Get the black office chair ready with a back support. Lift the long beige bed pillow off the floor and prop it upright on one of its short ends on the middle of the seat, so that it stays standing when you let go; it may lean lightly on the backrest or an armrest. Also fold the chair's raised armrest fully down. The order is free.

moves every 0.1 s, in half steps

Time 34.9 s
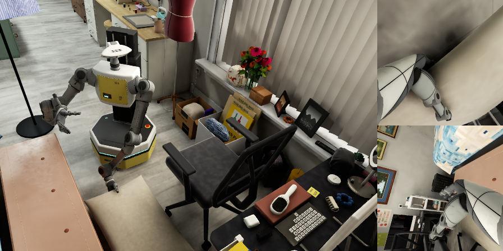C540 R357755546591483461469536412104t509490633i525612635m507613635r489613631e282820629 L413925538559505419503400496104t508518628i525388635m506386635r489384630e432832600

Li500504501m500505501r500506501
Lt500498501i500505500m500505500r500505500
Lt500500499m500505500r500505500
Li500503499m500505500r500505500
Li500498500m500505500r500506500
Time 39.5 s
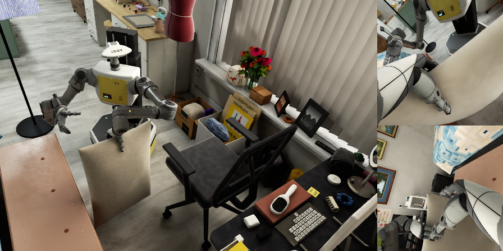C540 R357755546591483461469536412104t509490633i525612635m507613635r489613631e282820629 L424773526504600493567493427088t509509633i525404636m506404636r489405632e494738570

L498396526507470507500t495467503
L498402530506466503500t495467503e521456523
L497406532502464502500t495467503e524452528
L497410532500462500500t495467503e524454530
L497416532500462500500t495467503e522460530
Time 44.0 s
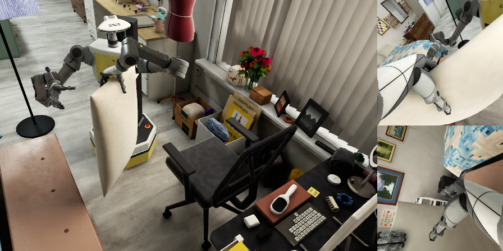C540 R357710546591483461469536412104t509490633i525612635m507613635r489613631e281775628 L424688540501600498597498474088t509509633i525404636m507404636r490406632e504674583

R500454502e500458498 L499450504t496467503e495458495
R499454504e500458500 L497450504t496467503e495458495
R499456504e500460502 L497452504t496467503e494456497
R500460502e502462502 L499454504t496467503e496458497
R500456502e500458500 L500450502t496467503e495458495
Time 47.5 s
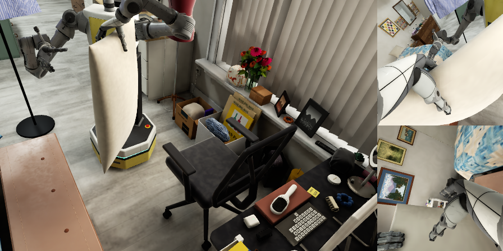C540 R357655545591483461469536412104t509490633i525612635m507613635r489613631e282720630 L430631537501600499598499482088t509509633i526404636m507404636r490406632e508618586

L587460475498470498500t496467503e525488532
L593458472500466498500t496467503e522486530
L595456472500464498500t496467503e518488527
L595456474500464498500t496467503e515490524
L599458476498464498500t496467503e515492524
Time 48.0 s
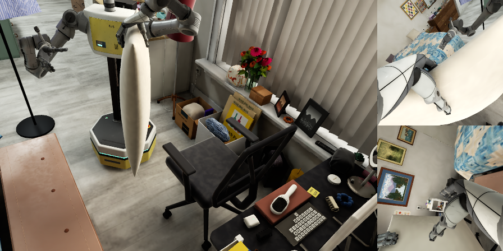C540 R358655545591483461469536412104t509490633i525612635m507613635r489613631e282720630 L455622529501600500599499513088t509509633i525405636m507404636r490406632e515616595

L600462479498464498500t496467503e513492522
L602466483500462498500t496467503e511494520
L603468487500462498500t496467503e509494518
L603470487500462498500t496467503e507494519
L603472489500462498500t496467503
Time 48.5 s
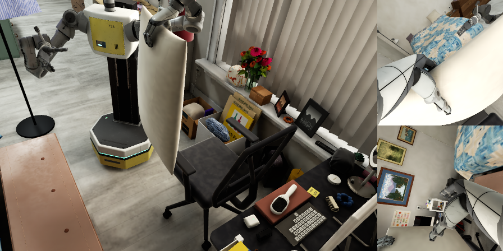C540 R358655545591483461469536412104t509490633i525612635m507613635r489613631e282720630 L484615523501600501588499547088t509509633i526405636m507404636r490406632e520614602

L602474493498462498500t496467503
L604478497498462498500t496467503
L604484506501462496500t496467503
L603488512501462496500t496467503
L603490514500462498500t496467503
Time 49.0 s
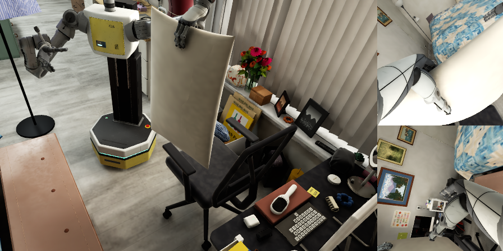C540 R358655545591483461469536412104t509490633i525612635m507613635r489613631e282720630 L513612522501600502567498575088t509509633i526405636m507404636r490406632e523613606

L603492516500462498500t496467503
L602494519500462498500t496467503e506496517
L602494521501460496500t496467503e502494512
L603494526501462496500t496467503e501496508
L601498527500462498500t496467503e499498504
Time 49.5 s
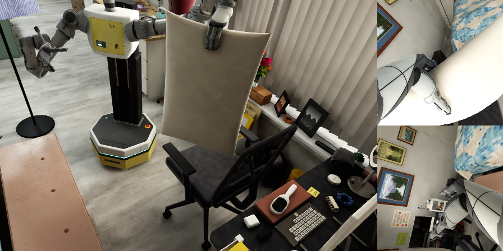C540 R358655546591483461469536412104t509490633i525612635m507613635r489613631e282720630 L542612526500600503536497593088t509509633i526405636m507404636r490406632e526613611

L600500531500462498500t496467503e497496504
L600500535501462496500t496467503e492494497
L596498535501464496500t496467503i498520499e486490488
L588498532501466496500t496467503e475482476
L567498524500474498500t496467503e466474469
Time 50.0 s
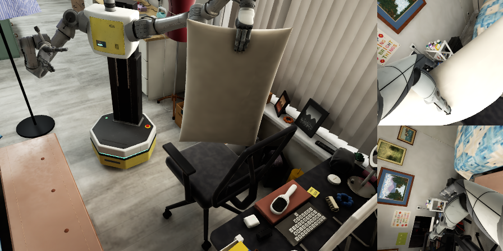C540 R358655546591483461469536412104t509490633i525612635m507613635r489613631e282720630 L570614534499600503502497600088t509509633i525405636m507404636r490406632e524611611

L543502512502484498500t496467503e450462458
L525496512501488496500t496467503e440448455
L508488513t496467503e454462471
Lt496467503e479488489
Lt496467503
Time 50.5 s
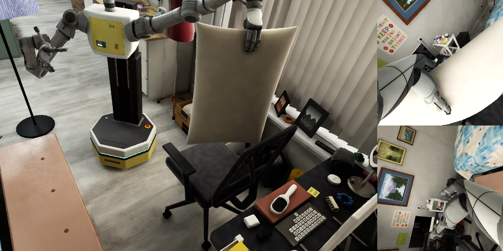C540 R358655545591483461469536412104t509490633i525612635m507613635r489613631e282720630 L578614537500600503493497600088t509509633i525404636m507404636r490406632e515602604

Lt496467503
L494498501t496467503e515512510
L494508501502500500500t496467503e550540542
L495524505t496467503e564554556
L499542510t496467503e554552555
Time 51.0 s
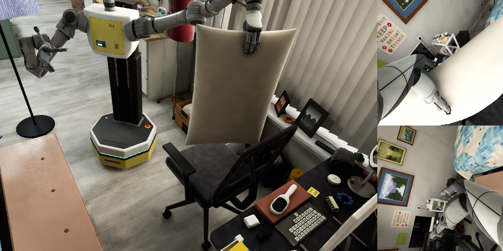C540 R358655545591483461469536412104t509490633i525612635m507613635r489613631e282720630 L578618536500600504492496600088t509509633i525404636m507404636r490406632e524609612

L497554508500500502500t496467503e539544548
L496558501499494504500t496467503
L499556496501486504500t496467503
L501550494502478502500t496467503
L505546493502472502500t496467503
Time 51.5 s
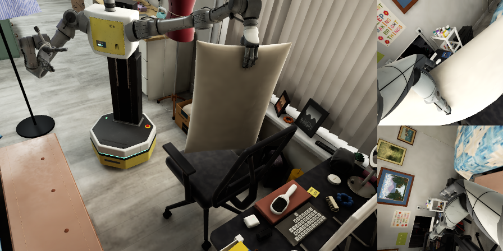C540 R358655545591483461469536412104t509490633i525612635m507613635r489613631e281720630 L579635535498600505483494598088t509509633i525404636m507404636r490406632e533618624

L507544491502468502500t496467503
L508544489502468500500t496467503
L510544489502470500500t496467503
L509546491502474500500t496467503
L507548493504478501500t496467503
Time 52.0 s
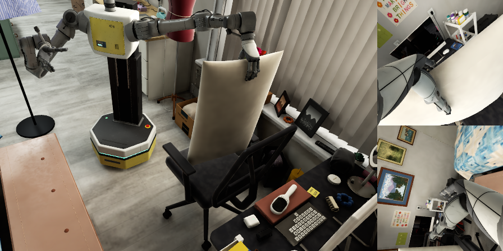C540 R358655545591483461469536412104t509490633i525612635m507613635r489613631e282720630 L582649531495600506456492590088t509509633i525404636m507404636r490406632e535622627

L507550493504482501500t496467503
L507550495502486500500t496467503
L507548497502490500500t496467503
L506544499502492500500t496467503
L504538501502492500500t496467503
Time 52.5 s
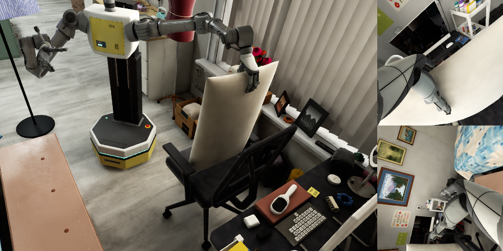C540 R358655546591483461469536412104t509490633i525612635m507613635r489613631e282720630 L584664529493599508446490584087t509509633i526405636m507405636r490406632e536624626

L502532502500492500500t496467503
L501524504t496467503r499505500
L499514504500496500500t496467503
R497498504 L499510504t496467503
L501508504500496500500t496467503
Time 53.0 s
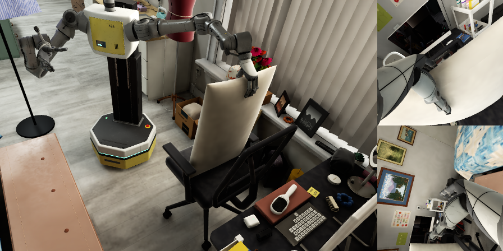C540 R357655546591483461469536412104t509490633i525612635m507613635r489613631e282720630 L584669529492599507444490582087t509509633i526406636m507405636r490406632e536625626

Lt496467503r500505500
Lt496467503
Lt496467503
L501504506t496467502r499505500
L499500504t496467502
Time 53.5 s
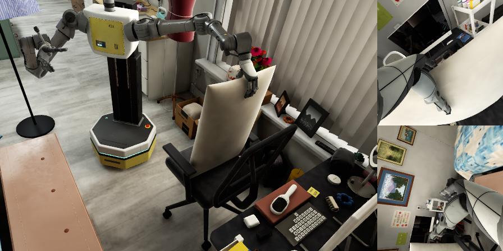C540 R357655546591483461469536412104t509490633i525612635m507613635r489613631e282720630 L584670528492599507443490582086t509508633i525406636m507406636r490407632e536625626

L499500504500502500500t497479503i499512500m500506500r500503500
L499500504t499495501i500503500m500502500r500501500
Lt500500501i500499500m500499500r500499500
Lt500499500r500499500
Lt500499500m500499500r500499500
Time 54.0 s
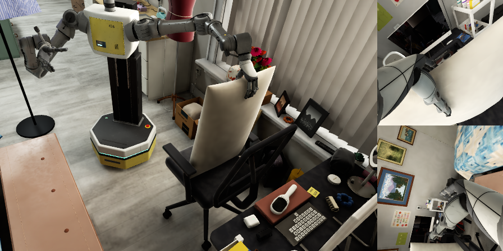C540 R358655545591483461469536412104t509490633i525612635m507613635r489613631e282720630 L584670528492599507444490582092t509512632i526403636m507404636r490405632e536625626

Lt500500499i500500501r500499500
Lt500502498i500498500m500497500r500497500
Lt499507495i499490499m500491499r500490500
Lt499511494i499480496m499482499r499481499
Lt498514494i499478493m499479495r499479496
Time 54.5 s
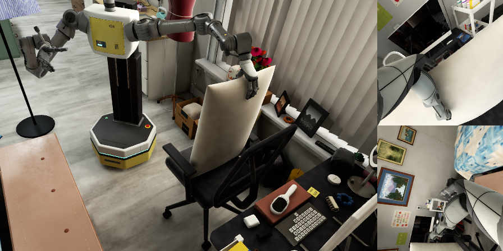C540 R358655546591483461469536412104t509490633i525612635m507613635r489613631e282720630 L585670529492599507444490582104t508519628i525391635m507393636r490393632e536625626

Lt498512495i500484493m499482493r499484494
Lt499512492i500489493m500487491r500488493
Lt499511491i500494494m500490492r500490492
Lt500505494i500490492
Li500496495r500494496
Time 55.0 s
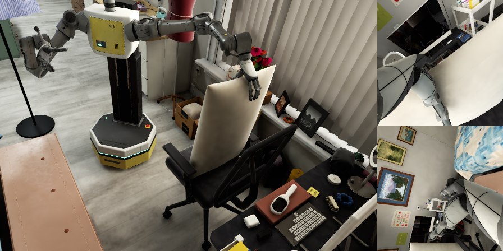C540 R358655546591483461469536412104t509490633i525612635m507613635r489613631e282720630 L584670528492599507444490582104t506537617i525374627m507370624r489372621e536625626

Lt500499500i500495496r500497498
Lt500497501
Lt500497502
Lt500497502i500500499
Lt500497502
L498494502i500499499m500498499r500499499
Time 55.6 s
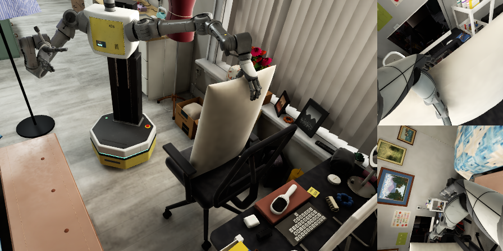C540 R358655546591483461469536412104t509490633i525612635m507613635r489613631e282720630 L584670528492599507444490582104t506533619i525370623m507369624r489369619e536625626

L498484502t500498503i500498499m500498498r500498499
L500472502t500501499i500496497m500496496r500496497
L502456500m500497497
L502440500
L502424498t500504497i500496496m500496496r500496496
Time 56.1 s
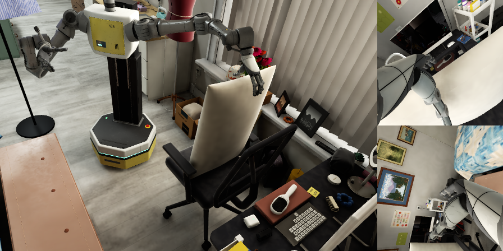C540 R358655546591483461469536412104t509490633i525612635m507613635r489613631e282720630 L585661528492599507444490582104t506533619i525366620m507365620r489365616e535624623

L500412500t500503499i500498498m500498498r500498498e478482460
L492410511496500497500t499506496i500495495m500495495r500495495e486478484
L482412526493500495500t500502499i500498499m500498499r500498498
L471420544489500490500t500503498i500496496m500496496r500496495
L461430555487500490500t500502498i500497496m500496496r500496496
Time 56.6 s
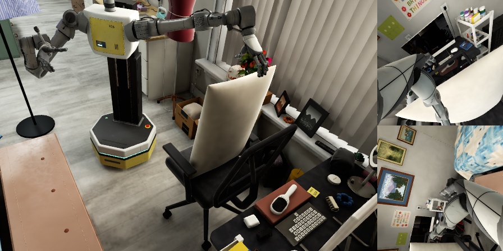C540 R358655545591483461469536412104t509490633i525612635m507613635r489613631e282720630 L582639531496600502444496582104t506538616i525361615m507360616r489360611e535620626

L454442562485500490500r500497497
L455452558485500490500t500501499i500498498
L463462547489500492500
L473474532495500495500
L485488516
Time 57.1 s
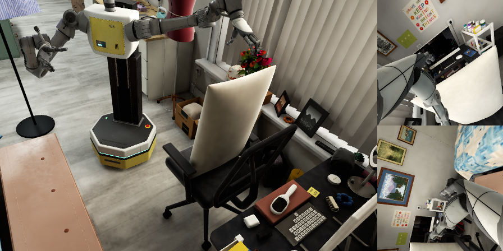C540 R358655546591483461469536412104t509490633i525612635m507613635r489613631e282720630 L573627544505599491443511582104t506539615i525357611m507357612r489357608e540623645

L493496505500502502500
hold
hold
hold
hold
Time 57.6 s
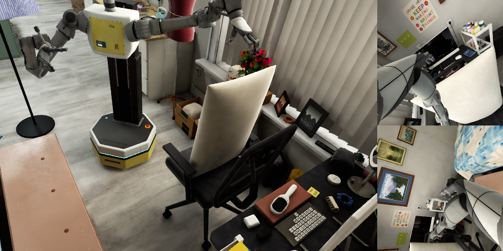C540 R358655546591483461469536412104t509490633i525612635m507613635r489613631e282720630 L573627544504599491444510582104t506539615i525357611m507357612r489357608e540623646

hold
L497496504
hold
hold
hold
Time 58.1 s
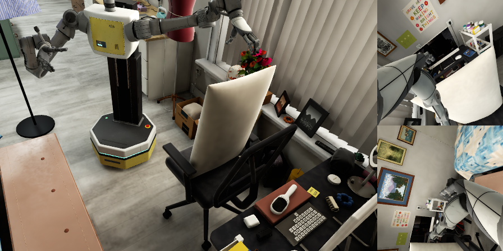C540 R358655546591483461469536412104t509490633i525612635m507613635r489613631e282720630 L573627545504599491444510582104t506539615i525357611m507357612r489357608e540623646

done
